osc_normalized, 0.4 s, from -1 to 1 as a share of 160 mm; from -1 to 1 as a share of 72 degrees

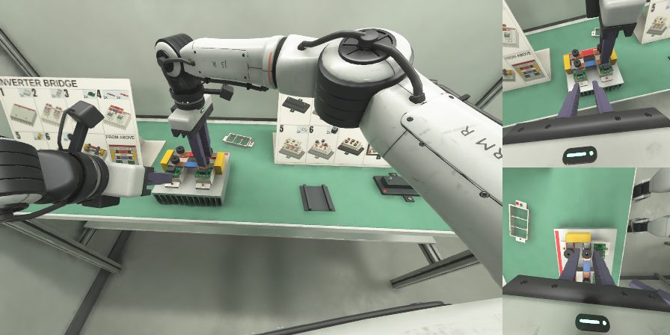R 539 65 112, 0 1 -100, -94 35 0, 32. L 449 162 148, 62 -18 -77, -29 -96 0, 32. Base. Camera 149 -12 473, 67 -10 -73, -15 -99 0

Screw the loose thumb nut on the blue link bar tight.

[-0.006, 0.001, 0.041, 0.000, 0.000, 0.000, 0.51, -0.002, 0.025, 0.010, 0.011, 0.006, -0.011, 0.50, 0.000, 0.000, 0.000]
